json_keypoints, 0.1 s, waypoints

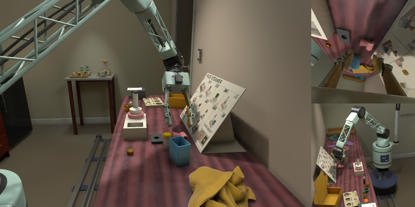R 410 -614 93, -69 0 -73, 8 -99 -7, 80. Base. Camera -388 -441 423, 95 -8 -29, -8 -100 0
{"arm": {"points": [492.1, -614.4, 180.5, 405.9, -564.2, 97.0, 413.5, -664.1, 89.6]}, "base": [0.0, 0.0, 0.000]}

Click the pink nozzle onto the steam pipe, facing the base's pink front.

{"arm": {"points": [493.0, -615.1, 171.4, 405.1, -567.1, 88.4, 413.8, -666.9, 82.2]}, "base": [-0.2, 0.0, 0.000]}
